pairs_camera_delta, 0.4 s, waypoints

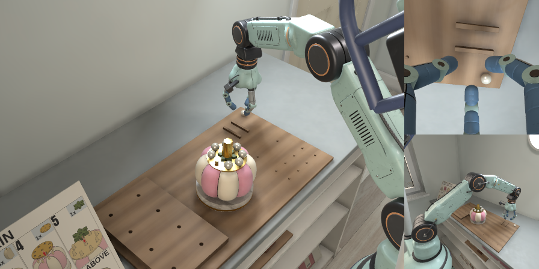R 124 -87 1443, -2 77 64, -40 -59 70, 37, tips 0 -27 147, 23 13 146, -23 13 146. Base. Camera 970, 2 -76 -65

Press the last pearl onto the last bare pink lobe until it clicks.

position x=+11 y=-18 z=+84 rotation rx=+0.4 ry=-1.0 rz=-0.6 grip=+1 thumb thumb_x=+0 thumb_y=+0 thumb_z=+0 index index_x=+0 index_y=+0 index_z=+0 middle middle_x=+1 middle_y=+0 middle_z=+0
